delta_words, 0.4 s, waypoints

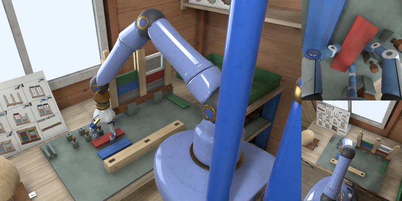R -214 707 867, 0 100 0, -63 0 78, 62, tips 0 -36 147, 34 22 147, -34 22 147. Base. Camera 1519, -2 53 85, 100 3 0

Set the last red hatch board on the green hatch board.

R right 23 up 61 away 15 tipaway 5 ccw 1 tipleft 7 close 15t500518494i495488498m506487498 B500500500
